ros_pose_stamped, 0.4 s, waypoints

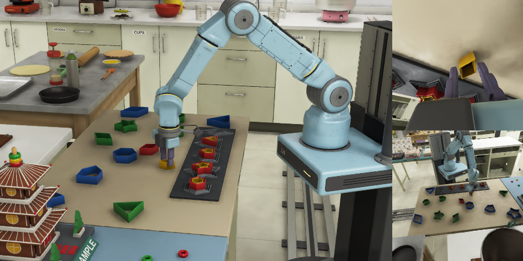R 579 -21 831, 0 0 -100, 28 -96 0, 35. Base. Camera 919 1495 1527, -25 -90 -36, -96 27 0
pose: {position: {x: 0.5789, y: -0.0209, z: 0.8309}, orientation: {x: -0.990, y: -0.144, z: 0.001, w: 0.002}}
gripper: {position: 0.0347}
base: {forward: 0.0000, left: 0.0000, turn_left: 0.000}

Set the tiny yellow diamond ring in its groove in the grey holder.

pose: {position: {x: 0.5788, y: -0.0234, z: 0.8241}, orientation: {x: -0.990, y: -0.143, z: 0.001, w: 0.002}}
base: {forward: 0.0000, left: -0.0001, turn_left: 0.000}
